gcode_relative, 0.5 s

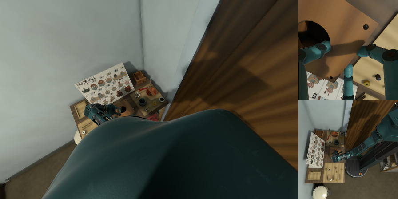R 458 57 907, 1 -9 -100, -3 100 -9, 44, tips 0 -42 153, 21 12 148, -21 12 148. Base. Camera 83 -34 1702, 38 -25 -89, -55 -84 0

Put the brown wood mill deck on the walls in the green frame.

G91 G1 X0.0 Y0.6 Z-3.4 A0.0 B0.0 C0.0 S29.6
